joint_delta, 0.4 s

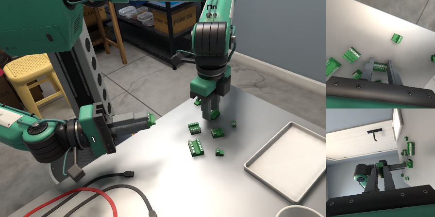R joints 63 -18 -73 50 -36 37 1, 550 423 113, -19 98 1, 0 0 -100, 14. L joints -26 82 24 107 82 -90 63, 431 581 20, -1 0 -100, -76 65 1, 30. Torso joints 576. Camera 939 515 473, -76 -9 -64, -2 99 -12

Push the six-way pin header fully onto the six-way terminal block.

R500500500500500500500486 L528586479491580515259470
